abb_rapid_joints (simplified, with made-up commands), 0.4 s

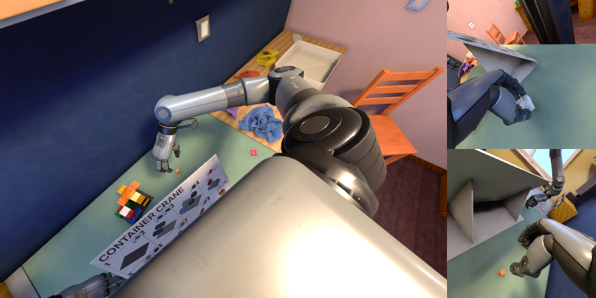R joints 46 55 -62 109 100 -63 -65, 445 -79 162, 0 1 -100, -42 91 1, 50, tips 16 13 124, 27 79 124, 6 80 125, -13 40 67. L joints -28 67 -14 119 91 -61 -93, 251 318 49, 1 0 -100, 18 98 0, 27, tips 17 -24 124, 25 -67 125, 6 -67 125, -13 -41 59. Torso joints 778. Base. Camera 101 -44 737, 38 -34 -86, -66 -75 0
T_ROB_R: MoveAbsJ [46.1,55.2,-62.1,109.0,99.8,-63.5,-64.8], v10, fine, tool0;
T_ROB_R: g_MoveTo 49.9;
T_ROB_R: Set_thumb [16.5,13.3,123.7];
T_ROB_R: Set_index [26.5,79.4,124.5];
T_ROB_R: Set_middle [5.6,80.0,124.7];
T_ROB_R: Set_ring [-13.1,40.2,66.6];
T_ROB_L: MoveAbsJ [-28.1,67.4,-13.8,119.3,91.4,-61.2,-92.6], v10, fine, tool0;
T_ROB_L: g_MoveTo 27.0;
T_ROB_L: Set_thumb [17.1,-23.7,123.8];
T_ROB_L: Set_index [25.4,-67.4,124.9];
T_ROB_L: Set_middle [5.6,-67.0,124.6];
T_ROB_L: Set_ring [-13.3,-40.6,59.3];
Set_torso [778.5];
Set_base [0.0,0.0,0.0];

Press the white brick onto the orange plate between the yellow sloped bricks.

T_ROB_R: MoveAbsJ [46.1,55.1,-62.1,108.8,99.9,-63.5,-64.9], v10, fine, tool0;
T_ROB_R: g_MoveTo 50.0;
T_ROB_R: Set_thumb [16.6,12.6,123.9];
T_ROB_R: Set_index [26.8,79.3,124.5];
T_ROB_R: Set_middle [5.6,80.0,124.9];
T_ROB_R: Set_ring [-13.4,41.0,65.9];
T_ROB_L: MoveAbsJ [-30.0,69.7,-8.0,127.8,90.7,-58.0,-79.7], v200, fine, tool0;
T_ROB_L: g_MoveTo 12.5;
T_ROB_L: Set_thumb [17.9,-34.7,121.7];
T_ROB_L: Set_index [25.4,-61.8,123.8];
T_ROB_L: Set_middle [5.6,-61.5,122.5];
T_ROB_L: Set_ring [-13.2,-41.3,57.7];
